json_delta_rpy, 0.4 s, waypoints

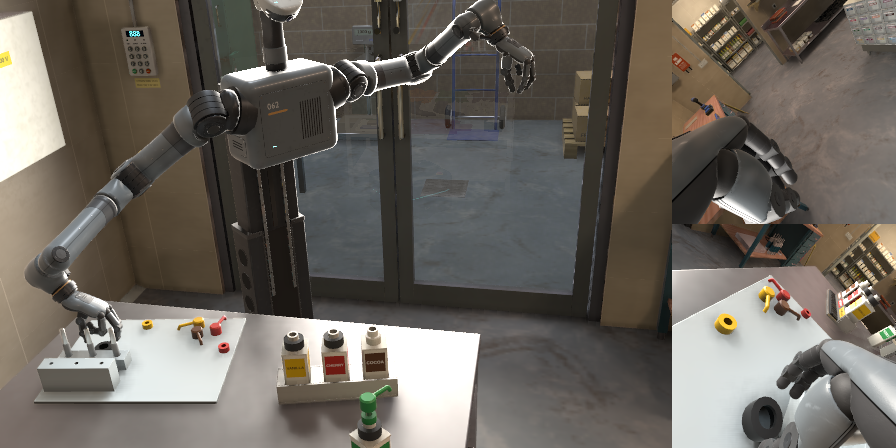R 128 -635 926, 9 -7 -99, 63 77 0, 55, tips 16 11 123, 27 82 125, 6 82 125, -13 40 67. L 426 538 1379, 0 0 -100, -90 -44 0, 5, tips 17 -36 124, 24 -57 125, 6 -57 125, -13 -40 67. Base. Camera 1709 -929 1906, -76 49 -43, 57 82 -7

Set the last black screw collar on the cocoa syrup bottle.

{"right": {"position": {"x": 0.7, "y": 0.8, "z": -30.1}, "rotation": {"roll": 0.1, "pitch": 0.0, "yaw": -0.1}, "thumb": {"thumb_x": -0.1, "thumb_y": 0.3, "thumb_z": 0.0}, "index": {"index_x": -0.5, "index_y": 0.0, "index_z": 0.0}, "ring": {"ring_x": -0.1, "ring_y": 0.0, "ring_z": -0.4}}, "left": {"position": {"x": 0.6, "y": -0.4, "z": -0.1}, "rotation": {"roll": 0.1, "pitch": 0.1, "yaw": 0.0}, "thumb": {"thumb_x": 0.1, "thumb_y": 0.0, "thumb_z": 0.0}, "index": {"index_x": -0.1, "index_y": 0.5, "index_z": -0.1}, "middle": {"middle_x": 0.0, "middle_y": -0.4, "middle_z": 0.2}, "ring": {"ring_x": 0.0, "ring_y": -0.3, "ring_z": 0.3}}}
